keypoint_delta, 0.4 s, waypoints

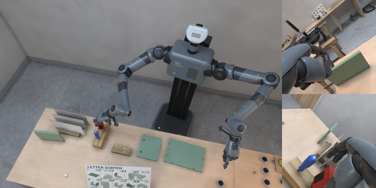R -269 1373 672, -7 100 3, -100 -7 -1, 74, tips 17 1 123, 28 91 125, 6 92 125, -13 40 67. L 521 1296 407, -2 99 -14, 16 14 98, 0, tips 36 -77 95, 30 -110 121, 6 -40 65, -13 -38 59. Base. Camera 1638, 0 83 56, 100 0 0

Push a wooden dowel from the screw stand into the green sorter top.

R581499437467495520550505468t500518500i498482500m500480500r500500500 L500500500 B500500500
